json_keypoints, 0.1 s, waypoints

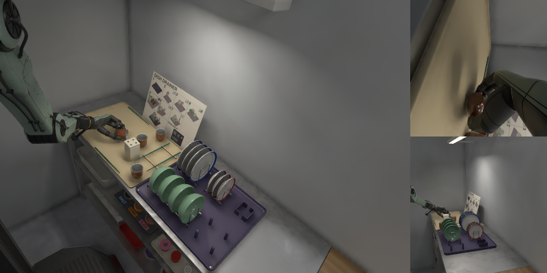R 501 364 835, 64 -53 -56, 64 77 0, 50, tips 20 21 149, 31 90 150, 8 90 150, -13 48 80. Base. Camera 60 -622 1729, 59 51 -63, 74 -65 16
{"arm": {"points": [424.4, 428.5, 901.9, 478.1, 337.6, 834.9, 523.2, 391.2, 835.0], "thumb": [19.5, 20.8, 148.8], "index": [30.9, 89.8, 150.0], "middle": [7.8, 90.0, 150.2], "ring": [-13.4, 48.2, 80.2]}, "base": [0.0, 0.0, 0.000]}

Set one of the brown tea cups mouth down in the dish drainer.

{"arm": {"points": [425.3, 427.7, 902.0, 483.6, 343.4, 834.1, 518.2, 384.4, 834.1], "thumb": [19.4, 24.9, 147.9], "index": [30.9, 88.2, 150.0], "middle": [7.8, 86.8, 149.4], "ring": [-12.7, 48.1, 79.7]}, "base": [0.0, 0.0, 0.001]}
